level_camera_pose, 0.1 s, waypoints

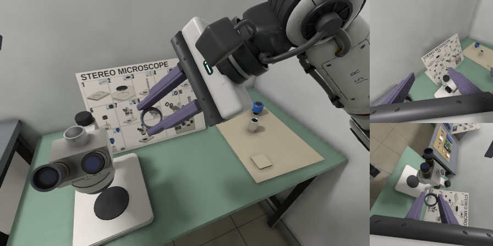R -62 205 248, -69 70 20, -40 -59 70, 39. L -345 82 295, 19 65 74, 97 0 -25, 103. Base. Camera 1246, 0 66 75, 100 0 0
R485551312431570520460441570039 L414520324519565574597500475103 B500500500

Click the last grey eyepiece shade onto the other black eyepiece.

R481550306431571516453440564029 L414520324520565574597500474103
